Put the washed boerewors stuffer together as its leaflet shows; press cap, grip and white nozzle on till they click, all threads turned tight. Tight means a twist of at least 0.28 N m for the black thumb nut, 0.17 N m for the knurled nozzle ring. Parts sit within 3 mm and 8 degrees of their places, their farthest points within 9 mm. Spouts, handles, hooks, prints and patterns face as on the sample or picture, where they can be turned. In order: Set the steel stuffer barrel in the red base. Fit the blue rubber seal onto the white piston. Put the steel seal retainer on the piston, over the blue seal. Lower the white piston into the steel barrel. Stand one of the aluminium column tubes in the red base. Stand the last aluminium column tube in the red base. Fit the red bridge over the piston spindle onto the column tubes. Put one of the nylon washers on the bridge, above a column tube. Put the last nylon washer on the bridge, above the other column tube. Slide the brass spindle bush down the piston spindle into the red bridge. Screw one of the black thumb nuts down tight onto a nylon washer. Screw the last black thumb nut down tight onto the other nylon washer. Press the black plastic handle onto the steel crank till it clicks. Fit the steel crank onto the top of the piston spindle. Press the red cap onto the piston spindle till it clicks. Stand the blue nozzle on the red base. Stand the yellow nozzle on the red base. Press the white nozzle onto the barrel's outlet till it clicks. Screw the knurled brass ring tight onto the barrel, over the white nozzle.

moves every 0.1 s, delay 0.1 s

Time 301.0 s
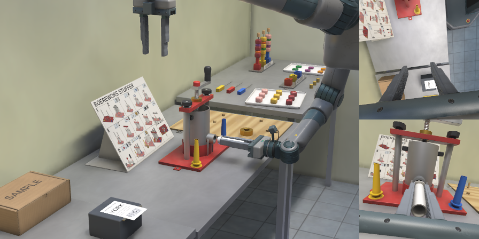C519 R542707783411500546546500589023e651671811 L481605705500600500589500454057e523535631

hold
R502500501
hold
R501500501
R501499501
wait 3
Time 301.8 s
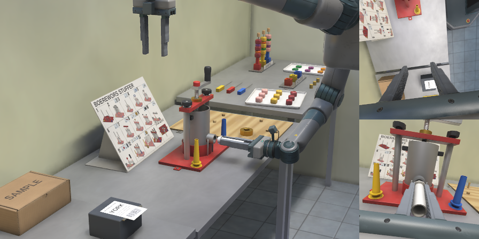C519 R542707783411500546546500589023e651671811 L481605705500600500589500454057e523535631

R501499501
R499499501
R498499502
R496499503
R495499503
R494499503
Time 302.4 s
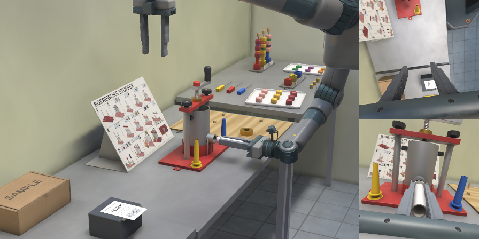C519 R541707784411499546546500589023e650670811 L481605705500600500589500454057e523535631

R494499503
R495499504
R495498504
R495498504
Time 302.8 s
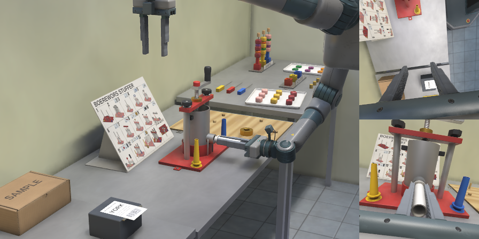C519 R538707785411499546546500589023e649670812 L481605705500600500589500454057e523535631

R494499504
R494499504
R495499504
R495499504
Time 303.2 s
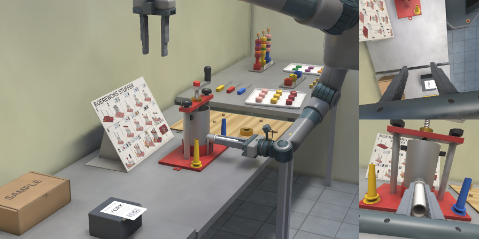C519 R536707786411499546546500589023e648670812 L481605705500600500589500454057e523535631

R494499504
R492499505
R490499506
R488499507
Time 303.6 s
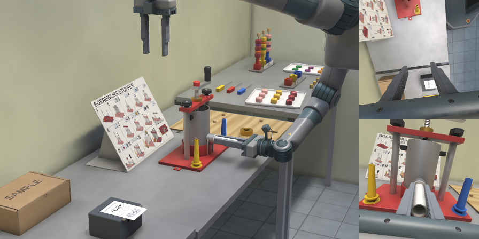C519 R536707786411500546546500589023e647670812 L481605705500600500589500454057e523535631

R486499508
R485499509
R484499510
R482499511
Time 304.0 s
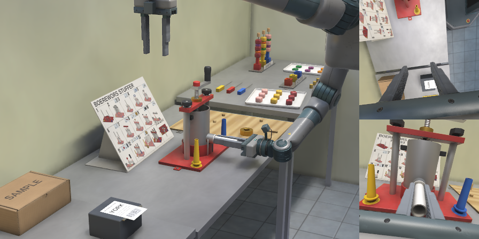C519 R536707786411500546546500589023e647670812 L482604705500600500589500454057e523535631

R499500501
hold
hold
hold
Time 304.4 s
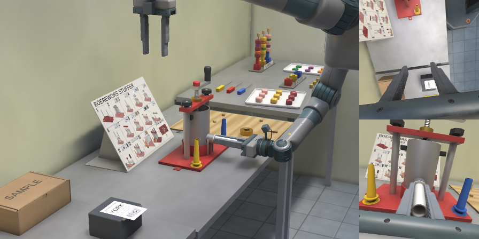C519 R536707786411500546546500589023e647670812 L481605705500600500589500454057e523535631

hold
hold
R500500501
R501499500
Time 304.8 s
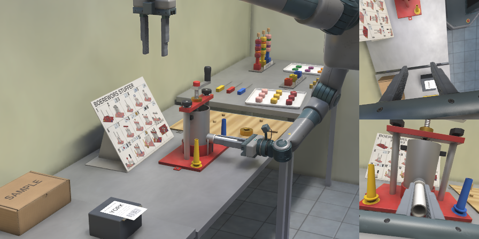C519 R536707786411500546546500589023e647670812 L481605705500600500589500454057e523535631

R502499499
hold
hold
hold
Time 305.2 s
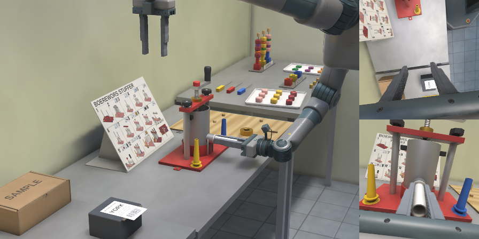C519 R536707786411500546546500589023e647670812 L481605705500600500589500454057e523535631

R502500499500500500514
hold
hold
R501499501
R501499501
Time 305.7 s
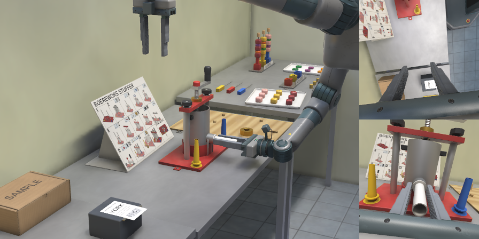C519 R536707786411500546546500589037e648670811 L481605705500600500589500454057e523535630

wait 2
R507499498
R514499494
R524499489
R531499485
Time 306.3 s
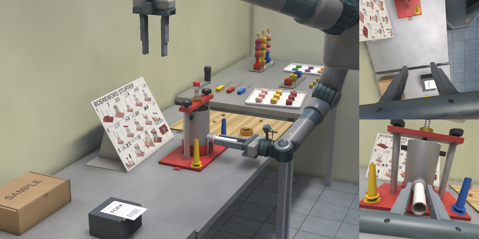C519 R537707785411500546546500589037e649670811 L481605705500600500589500454057e523535631

R536499483
R539499482e521503495
R538498482e520503496
R536498482500500500500e519502496
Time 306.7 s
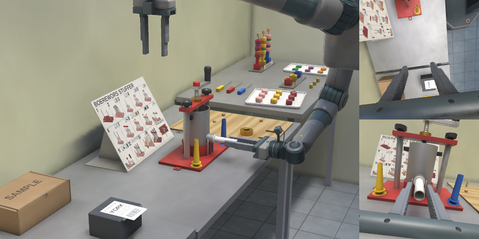C519 R548707780411500546546500589037e656671810 L481605705500600500589500454057e523535631

R528492486499500498500
R520485491498499495500
R511474500496499490500
R507467508494499485537
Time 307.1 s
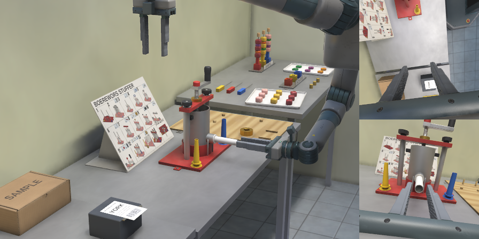C519 R558705775411503545545500589037e662672810 L481605705500600500589500454057e523535631

R504466518493498482500
R504471527492498480500e508488538
R505481536492498479500e505484544
R506490543491498479500e503481547
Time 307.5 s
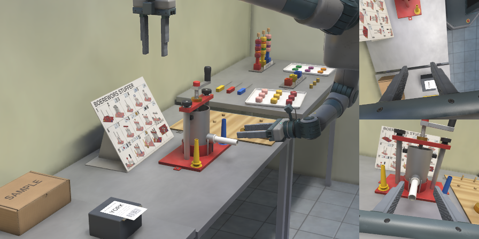C519 R559695779413524543544498590074e667669819 L481605705500600500589500454057e523535631

R508497548491498478500e502477551
R508500551491498478500
R509502552491498478500
R509502552491498478500
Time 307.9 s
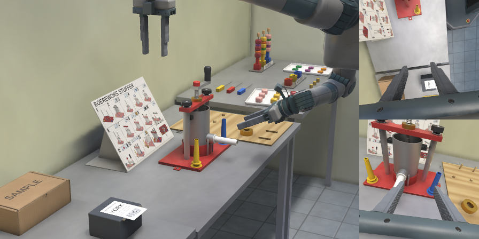C519 R561693795421549537541496591074e668662836 L481605705500600500589500454057e523535631

R510503552491498478500
R511502552491498478500
R511502552490498477500
R512501552490498477500
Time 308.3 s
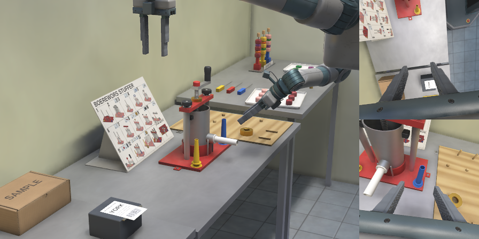C519 R564694812435570529537496593074e667651853 L481605705500600500589500454057e523535631

R512501552490498477500
R512501551491498477500
R512503550491498477500
R512505546490498478500
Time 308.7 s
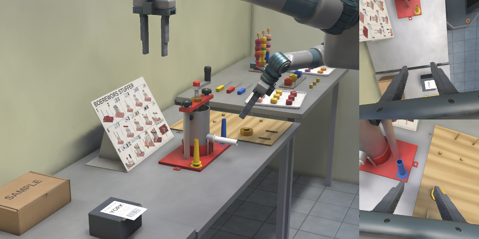C519 R567695830455587520534496594074e665636868 L481605705500600500589500454057e523535630

R512513540490498478500
R511521534490498478500
R510531525491498478500
R508538516492498480500
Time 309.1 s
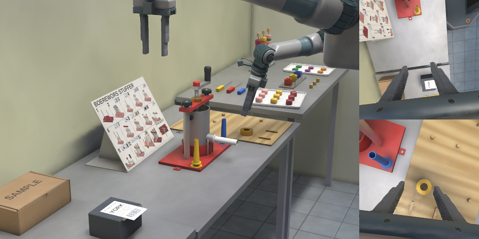C519 R571699844479597509531498595074e661626875 L481605705500600500589500454057e523535630

R506535507494499485500
R504527502496499490500
R504516500498500494500
hold
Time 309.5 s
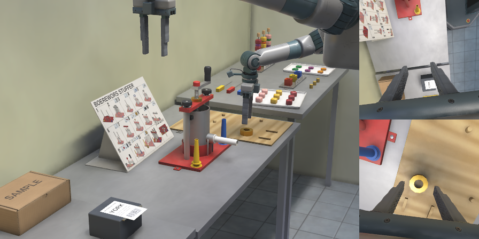C519 R573711848498600500529500596074e654627874 L481605705500600500589500454057e523535630

hold
hold
hold
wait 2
R501499499
